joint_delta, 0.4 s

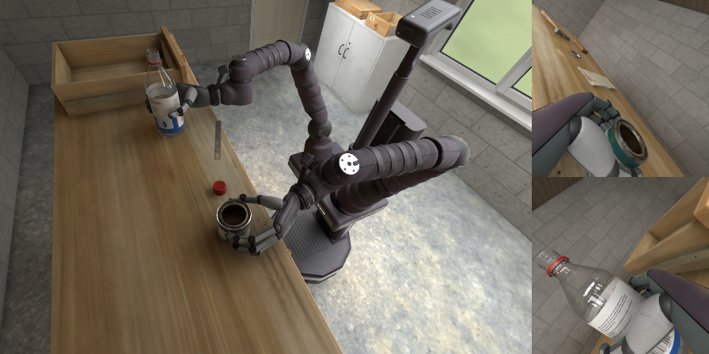R joints 16 16 46 82 71 -34 -12, 745 -117 527, 84 54 0, 54 -84 0, 65, tips 15 1 140, 21 80 141, 4 81 141, -12 84 136, -28 90 121. L joints 4 -3 13 94 94 -23 -28, 678 253 487, 90 -40 -17, -41 -91 0, 69, tips 16 1 140, 20 -82 141, 4 -83 141, -13 -84 136, -27 -79 121. Torso joints 526. Camera 770 497 973, -34 -52 -79, -90 43 10

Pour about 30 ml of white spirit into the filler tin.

R500500500500501499499478t501519499i500489498m500494499r500498500l500500500 L500500500499501500499535t500517499i500481500m500482500r500482500l500479500
